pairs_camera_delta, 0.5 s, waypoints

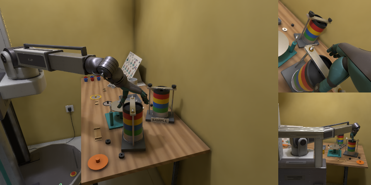R -32 55 809, -1 91 41, 90 -17 39, 93, tips 15 -21 117, 21 114 113, 4 113 119, -13 114 115, -28 108 94. Base. Camera 1376, 0 -91 -40

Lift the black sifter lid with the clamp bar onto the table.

position x=+0 y=+12 z=+4 thumb thumb_x=+0 thumb_y=+13 thumb_z=+4 index index_x=+0 index_y=-14 index_z=+7 middle middle_x=+0 middle_y=-15 middle_z=+4 ring ring_x=+0 ring_y=-15 ring_z=+5 little little_x=+0 little_y=-9 little_z=+6 | base forward=+0 left=+0 turn_left=+0.0
